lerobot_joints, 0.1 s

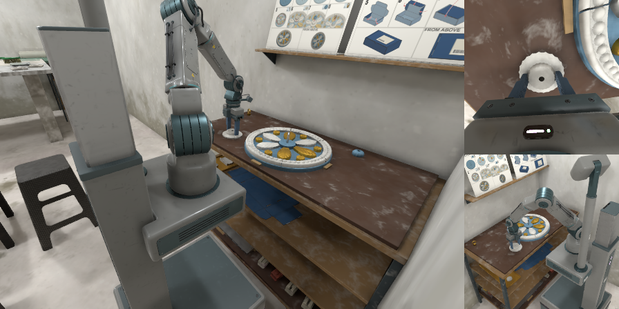R joints -68 35 -41 115 35 42 11, 427 262 42, 0 0 -100, -9 -100 0, 57. Torso joints 402. Base. Camera -199 -502 458, 55 68 -49, 78 -62 2
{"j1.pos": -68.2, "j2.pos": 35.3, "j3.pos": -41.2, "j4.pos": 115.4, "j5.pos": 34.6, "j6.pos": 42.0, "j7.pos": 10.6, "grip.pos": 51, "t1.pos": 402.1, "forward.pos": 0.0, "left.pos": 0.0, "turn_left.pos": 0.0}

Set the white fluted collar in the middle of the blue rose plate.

{"j1.pos": -68.5, "j2.pos": 33.8, "j3.pos": -43.5, "j4.pos": 115.6, "j5.pos": 33.6, "j6.pos": 43.7, "j7.pos": 9.5, "grip.pos": 43, "t1.pos": 402.3, "forward.pos": 0.0, "left.pos": 0.0, "turn_left.pos": 0.0}
